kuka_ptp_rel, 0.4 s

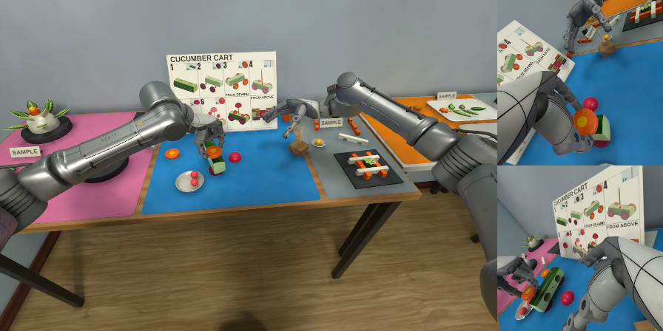R joints 59 50 -47 72 128 -51 11, 745 -152 135, -35 82 -46, 93 37 -3, 104, tips 9 -10 133, 24 110 136, 7 112 135, -11 113 131. L joints 59 41 -52 105 60 -65 26, 680 52 96, -4 -6 -100, -71 70 -2, 30, tips 13 -17 134, 16 -80 135, 7 -47 74, -11 -45 66. Torso joints 677. Base. Camera 138 -8 556, 71 -7 -71, -9 -100 0

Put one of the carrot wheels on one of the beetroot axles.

L: PTP_REL {A1 -0.40, A2 -0.33, A3 -0.28, A4 -0.15, A5 -0.61, A6 0.32, A7 0.06}
L: GRIP(15.3)
